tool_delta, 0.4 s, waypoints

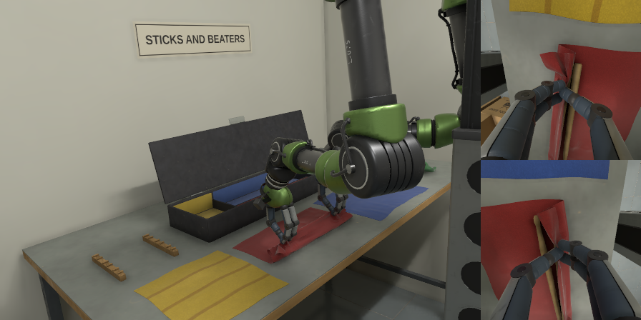R 253 445 1101, 12 99 -12, 68 -17 -71, 0, tips 0 -5 145, 12 4 147, -12 4 147. L 82 448 941, 12 98 -14, -67 18 71, 0, tips 0 6 145, 12 -2 146, -12 -3 146. Base. Camera 1295, -2 24 97, 100 8 0

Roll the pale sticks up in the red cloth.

R499472502489500500500t500528482i500477487m500477487 L501528502510500500501t500472481i500521487m500522487 B500500500
